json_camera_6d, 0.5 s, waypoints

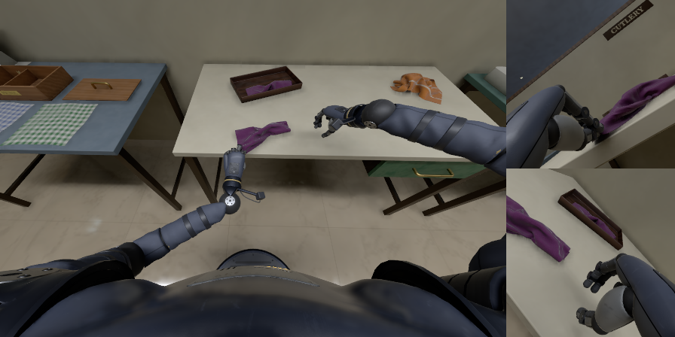R 262 -149 649, -6 40 92, -34 -87 36, 30, tips 15 24 124, 23 70 125, 7 69 125, -10 40 66, -21 39 60. L -44 -67 683, 8 -47 88, -4 88 47, 0, tips 13 -43 125, 25 -45 124, 6 -52 126, -10 -40 61, -21 -40 55. Base. Head 0 57. Camera 1402, 0 -54 -84
{"right": {"position": [0.262, -0.149, 0.649], "rotation": [-0.940, 0.288, -0.183, -0.336, -0.870, 0.359], "gripper": 0.030, "thumb": [0.015, 0.024, 0.124], "index": [0.023, 0.070, 0.125], "middle": [0.007, 0.069, 0.125], "ring": [-0.010, 0.040, 0.066], "little": [-0.021, 0.039, 0.060]}, "left": {"position": [-0.044, -0.067, 0.683], "rotation": [0.996, 0.071, -0.053, -0.038, 0.880, 0.474], "gripper": 0.000, "thumb": [0.013, -0.043, 0.125], "index": [0.025, -0.045, 0.124], "middle": [0.006, -0.052, 0.126], "ring": [-0.010, -0.040, 0.061], "little": [-0.021, -0.040, 0.055]}, "base": [0.000, 0.000, 0.000], "head": [0.000, 1.001]}

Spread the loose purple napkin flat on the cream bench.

{"right": {"position": [0.262, -0.149, 0.649], "rotation": [-0.940, 0.288, -0.183, -0.336, -0.870, 0.359], "gripper": 0.030, "thumb": [0.015, 0.024, 0.124], "index": [0.023, 0.070, 0.125], "middle": [0.007, 0.069, 0.125], "ring": [-0.010, 0.041, 0.066], "little": [-0.021, 0.039, 0.060]}, "left": {"position": [-0.043, -0.089, 0.663], "rotation": [0.996, 0.072, -0.047, -0.059, 0.973, 0.221], "gripper": 0.000, "thumb": [0.019, -0.072, 0.111], "index": [0.018, -0.033, 0.118], "middle": [0.005, -0.036, 0.118], "ring": [-0.009, -0.041, 0.057], "little": [-0.021, -0.041, 0.052]}, "base": [0.000, 0.000, 0.000], "head": [0.000, 1.000]}
